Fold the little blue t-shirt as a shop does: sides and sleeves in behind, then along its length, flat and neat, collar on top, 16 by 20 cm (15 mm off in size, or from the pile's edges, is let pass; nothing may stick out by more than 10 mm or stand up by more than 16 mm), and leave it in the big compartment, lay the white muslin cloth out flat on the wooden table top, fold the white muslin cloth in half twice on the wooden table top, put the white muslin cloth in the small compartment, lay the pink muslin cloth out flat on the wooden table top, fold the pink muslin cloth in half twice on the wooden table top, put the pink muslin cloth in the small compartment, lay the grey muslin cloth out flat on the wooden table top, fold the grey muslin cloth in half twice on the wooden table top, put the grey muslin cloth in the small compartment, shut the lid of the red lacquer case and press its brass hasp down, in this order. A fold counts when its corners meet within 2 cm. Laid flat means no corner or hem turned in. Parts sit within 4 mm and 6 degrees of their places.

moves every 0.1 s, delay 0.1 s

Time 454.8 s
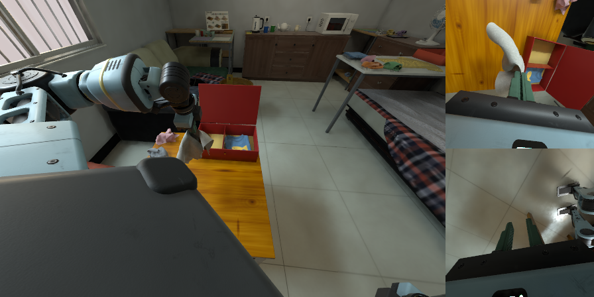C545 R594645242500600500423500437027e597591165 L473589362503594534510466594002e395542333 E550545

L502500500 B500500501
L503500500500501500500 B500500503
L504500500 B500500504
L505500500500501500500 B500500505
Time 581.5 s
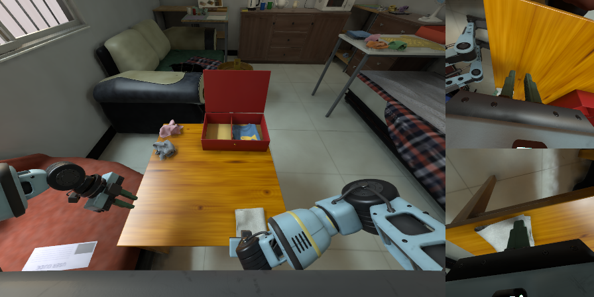C550 R519670274500594534400500500000e587590279 L418638300542591499500501600020e359550244 E500550

R502504500512500500500
R501505500509500500500
R500506500
R500506500502500500500
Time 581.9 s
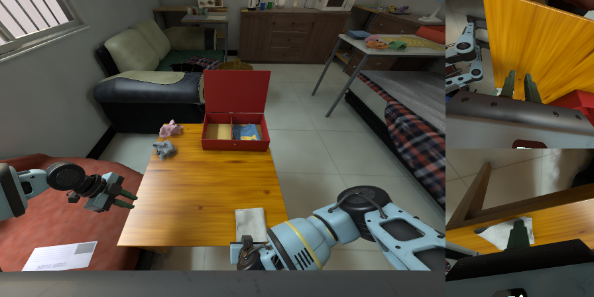C550 R520672273500589546400500500000e586594277 L418638300542591499500500600020e359550244 E500550

R500505500
Re497500501
hold
hold
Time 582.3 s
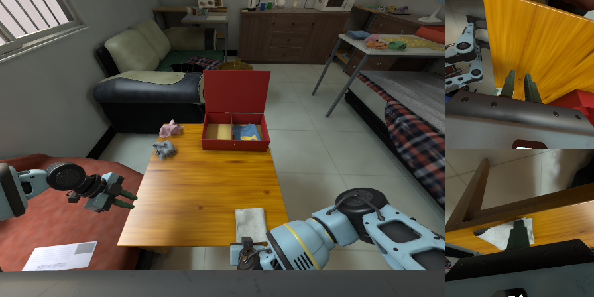C550 R520672274500588548400499500000e585594277 L418638300542591499500500600020e359550244 E500550

R500505500
R498505500
R497505501
R496505501
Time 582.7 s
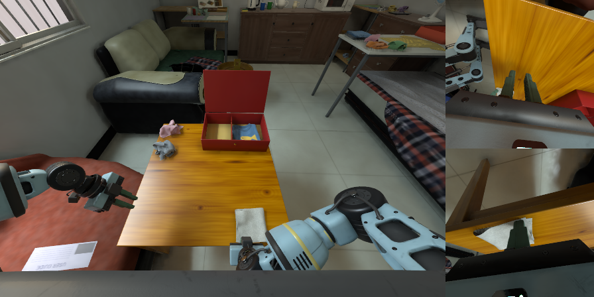C550 R519672274500588548400500500000e584594277 L418638300542591499500500600020e359550244 E500550

R495505502
R495505502
R496505501
R497505501499500500500
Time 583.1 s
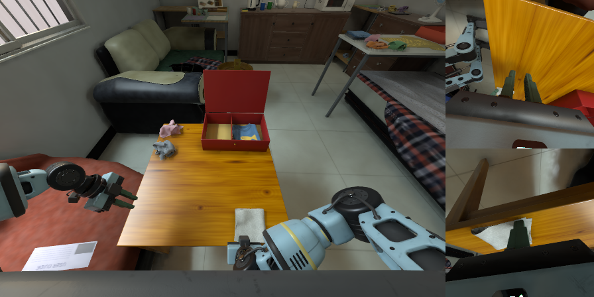C550 R517672274500588548400500500000e583595277 L418638300542591499500500600020e359550244 E500550

hold
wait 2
R500502500
R500498499499500500510
R500491499497500500507
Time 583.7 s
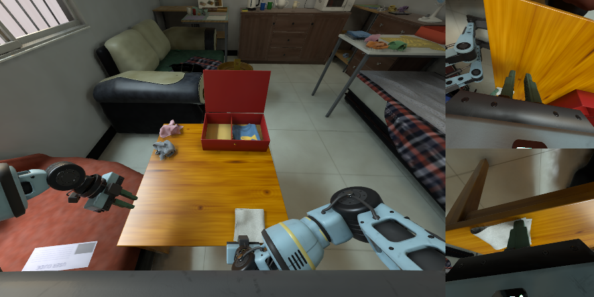C550 R517672274500588548400500500000e583595277 L418638300542591499500501600020e359550244 E500550

R501485500495499500507e505488508
R503484502492498499500
R505484504490497499516
R507484507489497499500
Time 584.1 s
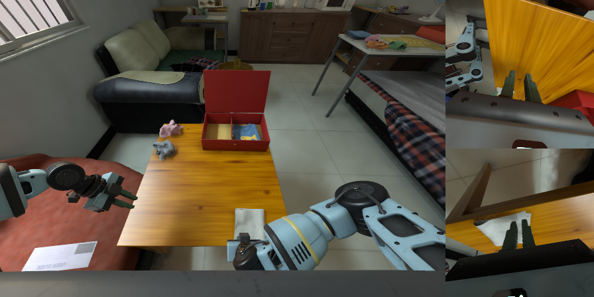C550 R518666275500592539400501498018e586588281 L418638300542591499500500600020e359550244 E500550

R510485509489497499507
R512487510489497500500e518476507
R513489512490498500503e517476506
R511492511492498500500
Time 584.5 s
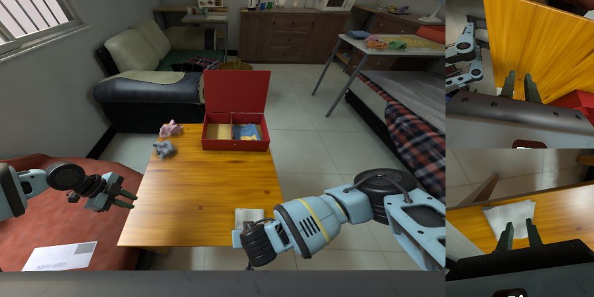C550 R523660279500597524400501493030e594578284 L418638300542591499500501600020e359550244 E500550

R508494508495499500500
R504497504
R501500501499500499500
hold
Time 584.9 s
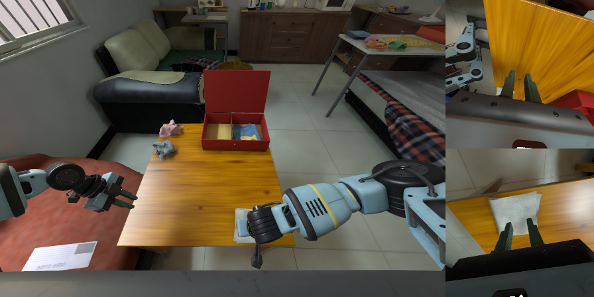C550 R525658282500598518400501492030e596575284 L418638300542591499500500600020e359550244 E500550

R500500500
L501500500
R504498501500498500500 L506501499500501500500
R508496503499496500500 L513503498
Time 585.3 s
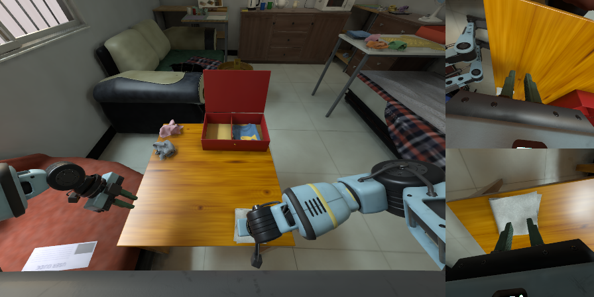C550 R526658282500598517400502492030e597575284 L419638300542591499500500600020e359550244 E500550

R512495505499494500500 L522504496500502499500
R516493506499492499500 L529505495500503499500
R518492507498491499500 L534506495501503500500
R518491508498491499500e515480498 L535507494500503500500e511504522
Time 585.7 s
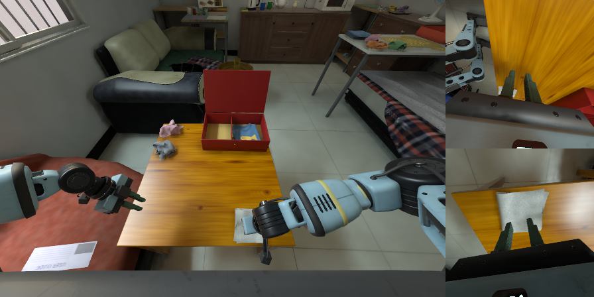C550 R532655284499599516402502481030e604569283 L429640298543590498504500600020e362552250 E500550

R518492508498490498500 L535507494500503499500e513503524
R518492508498490498500 L535507494500503499500
R518492507498490499500 L535508493500503500500
R517492507498491499500 L535508494500503500500
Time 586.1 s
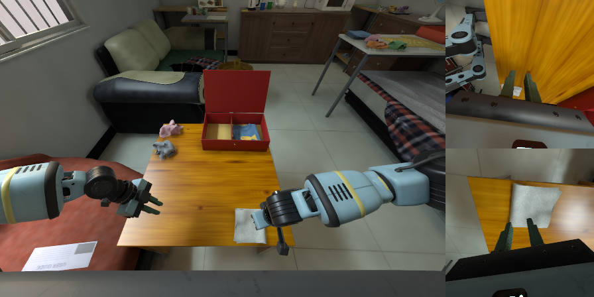C550 R540652288500599513406504467030e610561281 L445644295543590496509500600020e368555261 E500550

R516493508498491499500 L535508494500503499500
R515493508498490499500 L534509493500503499500
R514494508498490499500e508485497 L535509493500503499500e522510522
R514494508498489499500 L535509493500503499500
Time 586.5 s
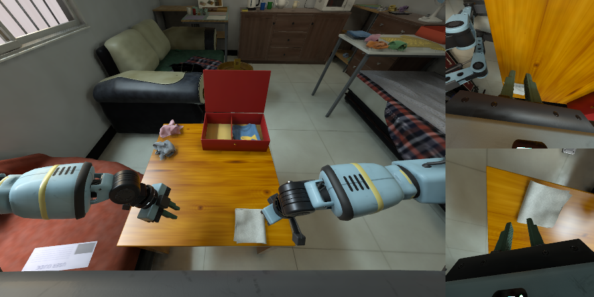C550 R547648291499600510412504453030e615555279 L460648292543590494514500599020e377560270 E500550

R514494508498488499500 L536509492500503500500
R513494507498489499500 L537510492500503500500
R512494508498489500500 L538510491500504499500
R512494508498488500500 L538510491500503499500e529515517
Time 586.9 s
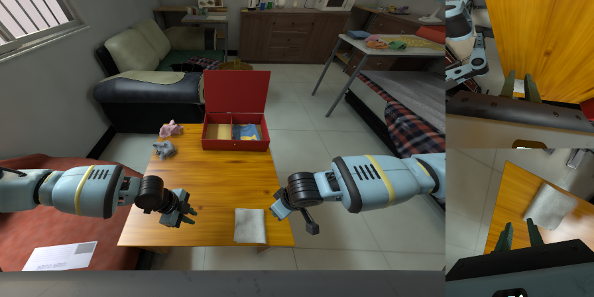C550 R553646294499600506422503438030e618550277 L477652289544590491518500598020e388567279 E500550

R512495508498488499500 L537511491500503499500e531514516
R511495508498488499500 L537511492500503499500
R511495507498488500500e508500492 L534511492500503499500
R511495508498488500500 L532511492500503499500
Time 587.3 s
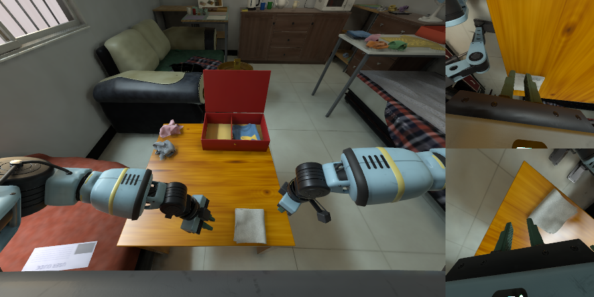C550 R558644298499600503435502424030e621548274 L493657285544589489523501597020e402573285 E500550

R511496508498488499500 L529512493500503499500
R511496509499488499500 L526512495500503499500
R511497509499487500500 L522512496500502499500
R511497509500486500500 L520512497
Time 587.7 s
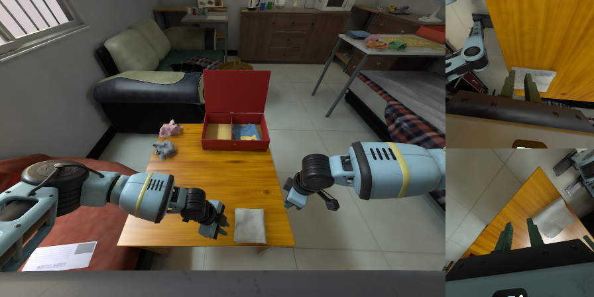C550 R563642301500600500450500414030e623546273 L506662282545588487528501596020e413580286 E500550

R510497510500485500500 L516511498
R509497510500486500500 L513510498
R507498508501490500500 L509509499
R504499505500493500500 L506506500
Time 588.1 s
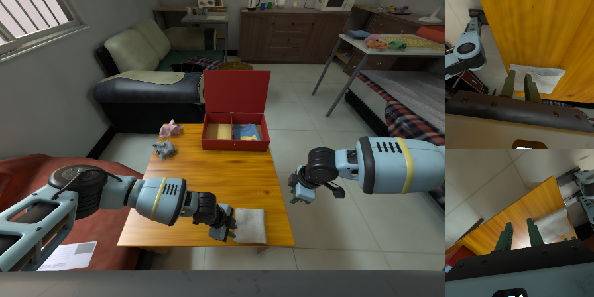C550 R567641306500600500469500405030e624545271 L512667281545588486528501596020e419584286 E500550

R502500503500496500500 L502503500
hold
hold
hold
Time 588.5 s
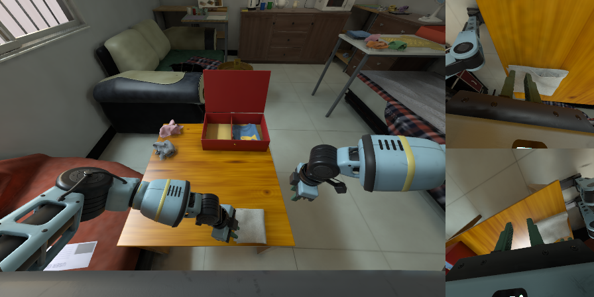C550 R568641307500600500474500403030e624545272 L513668281545588487528500596020e420584286 E500550

L502501500501502500500
L503502499501504500500
L504503499501506500500e509497504
Re499496502 L504505500501507500500e510497504
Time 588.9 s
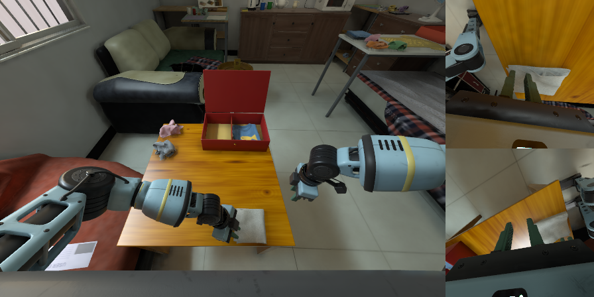C550 R568641307500600500474500404030e624545272 L514669281544588485533499594020e422584286 E500550

L503506500501505499500e507500501
L501507500500503499500
L499506500500501500500
L500504499
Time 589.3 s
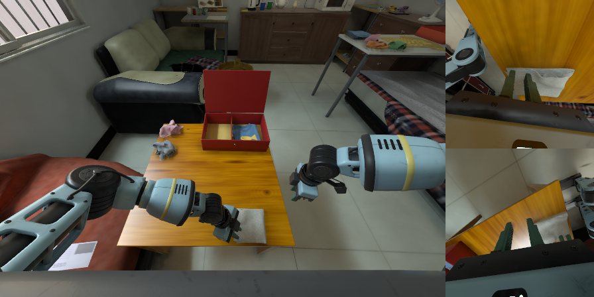C550 R568641307500600500474500404030e624544272 L515672281544588483538498592020e424584287 E500550

hold
hold
L500503501500498501504
L500502502500496501507
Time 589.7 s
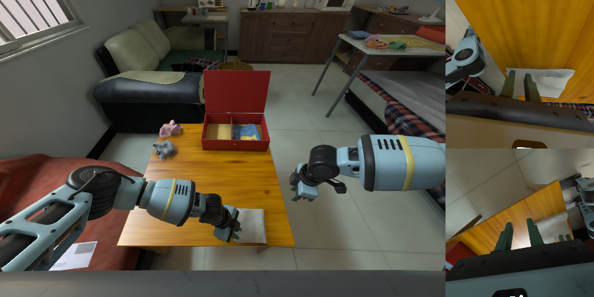C550 R568641307500600500474500404030e624544272 L515672281544588484537498593024e424584286 E500550

L500502502500496500500
L500502502500495500504
L499502503500495500500
L499502503499495500504
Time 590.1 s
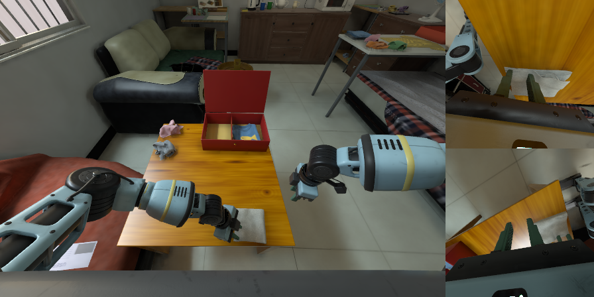C550 R568641307500600500474500404030e624544272 L515672282545588487531498595031e423585286 E500550

L499502503500495500500
L500502503500495501500
hold
hold
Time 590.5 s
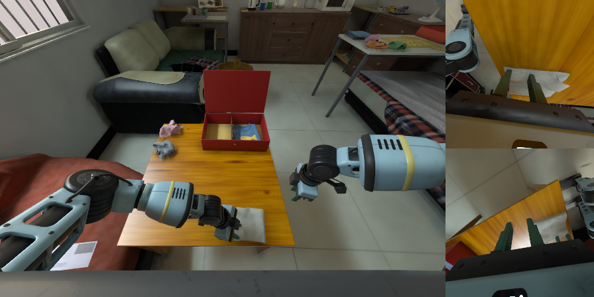C550 R568641307500600500474500404030e624544272 L515672283546588489525499597034e423586285 E500550

hold
L499502500501500500500
L499502500502500500500
L499502500502500500500
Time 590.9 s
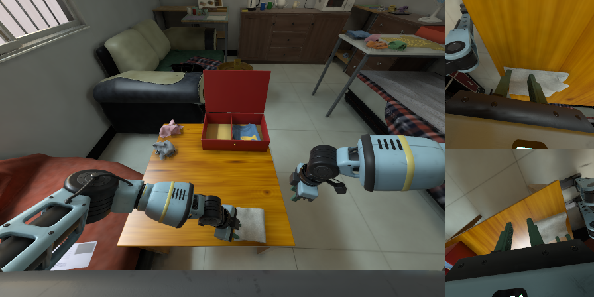C550 R568641307500600500474500404030e624544272 L515672283546588491525497597035e422586285 E500550

L499502500502499500500
L499501500502499499500
L499501500502500499500
L500501500502500500500
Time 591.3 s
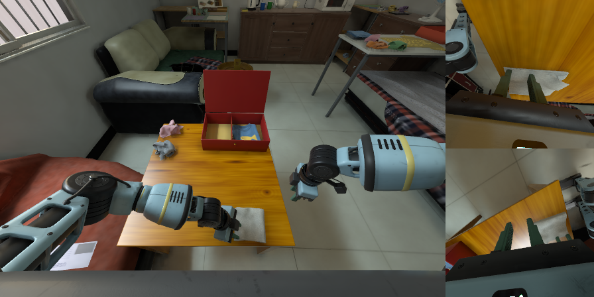C550 R568641307500600500474500404030e624544272 L515672283547588493525494597034e421587284 E500550

L500501500502500500500
L500501500502500500500
L499501501502500500500
L499501501502500500500
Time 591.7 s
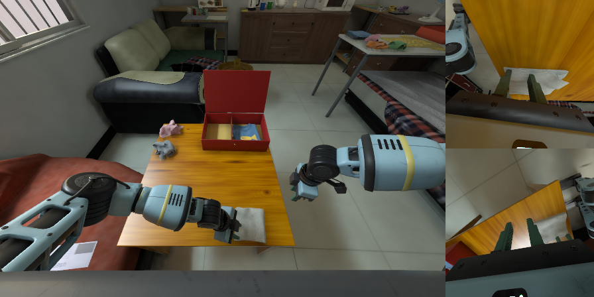C550 R568641307500600500474500404030e624544272 L515672283547588495525492596035e421587284 E500550

L500501500502499500500
hold
hold
L500498500
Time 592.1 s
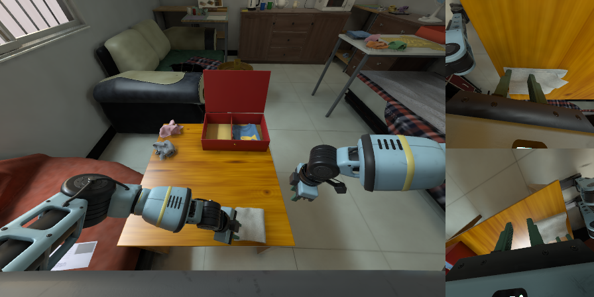C550 R568641307500600500474500404030e624544272 L515672283548588497524490596035e421588283 E500550

L500495500
L500491501
L500488501500499501504
L500487502499496505500
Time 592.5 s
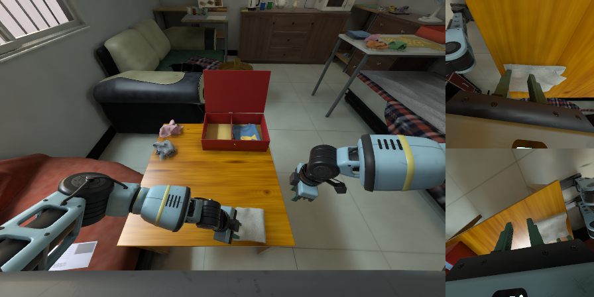C550 R568641307500600500474500404030e624544272 L515668283547588497524490597038e420587284 E500550

L499488505498493508503
L500489507497492510500
L499491510497492510503e515488510
L499492513498492510500
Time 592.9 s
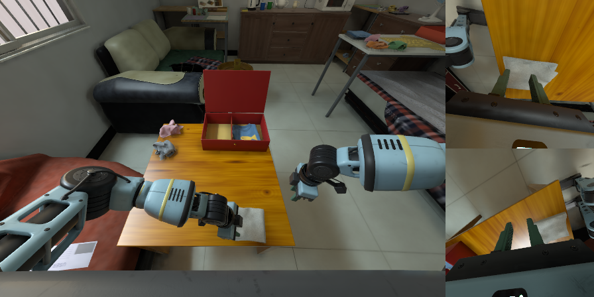C550 R568641307500600500474500404030e624544272 L515663286535594499514496599044e424583287 E500550

L498494514498492509500
L499496512498494507500
L499497509499496504500
L500498505499498502500
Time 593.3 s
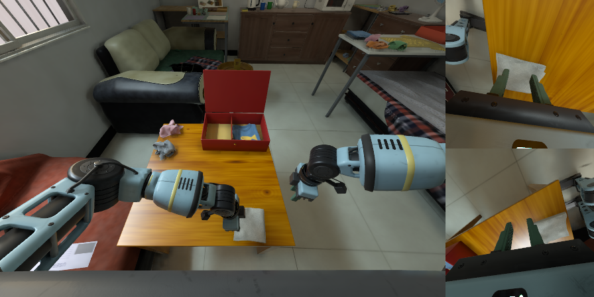C550 R568641307500600500474500404030e624544272 L514661291525597499504500600044e429580290 E500550

hold
hold
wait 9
L502501501501500501500
L505502501501500503500
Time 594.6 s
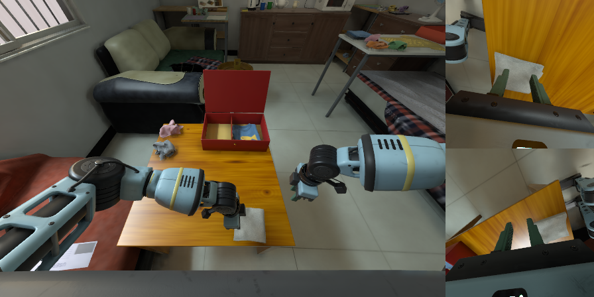C550 R568641307500600500474500404030e624544272 L514661292524597499504500600044e430580290 E500550

L509504502500499505500
L512506503500499506497
L512507503500499506500
L511508502500499507500
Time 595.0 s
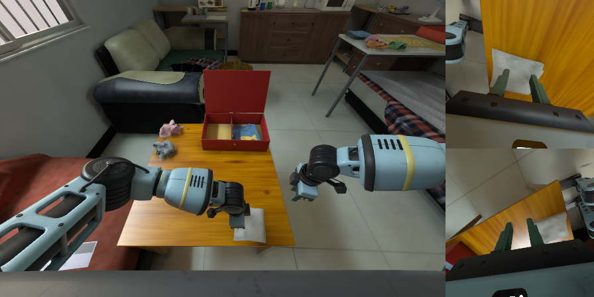C550 R568641307500600500474500404030e624544272 L519663293517599499503500600041e439580290 E500550

L510509502500499507500
L509509502501499507500
L508509501501499505500
L507510500
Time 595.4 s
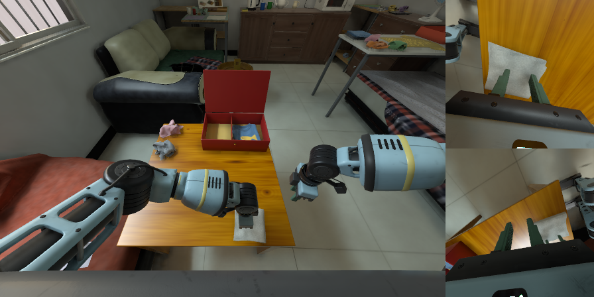C550 R568641307500600500474500404030e624544272 L523667293507600500501500600041e449582288 E500550

L505512500500500501500
L504512501
L503510500
L501507500
